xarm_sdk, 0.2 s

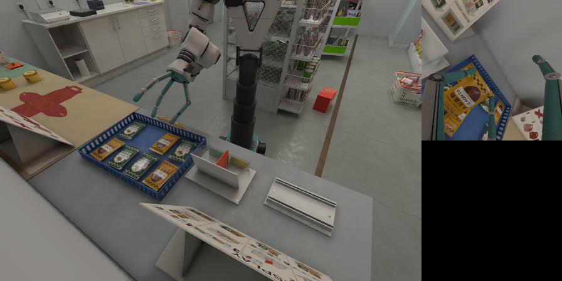R 584 -242 235, 78 -24 -58, 0 -92 38, 127, tips 0 -49 199, 95 55 194, -43 25 200. Base. Camera 1068 84 617, -71 -21 -68, -26 97 -3
arm.set_servo_cartesian([583.9, -242.1, 235.0, 146.8, -45.8, 25.4])
arm.set_gripper_position(615)
arm.move_thumb(0.0, -49.2, 199.5)
arm.move_index(95.2, 55.1, 194.2)
arm.move_middle(-43.2, 24.9, 199.9)
base.move(0.0, 0.0, 0.0)

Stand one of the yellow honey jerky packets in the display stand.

arm.set_servo_cartesian([601.4, -175.7, 261.1, 135.9, -53.2, 33.2])
arm.set_gripper_position(540)
arm.move_thumb(0.0, -40.0, 198.6)
arm.move_index(95.2, 55.2, 194.1)
arm.move_middle(-34.4, 12.7, 198.7)
base.move(0.0, -0.2, 0.0)
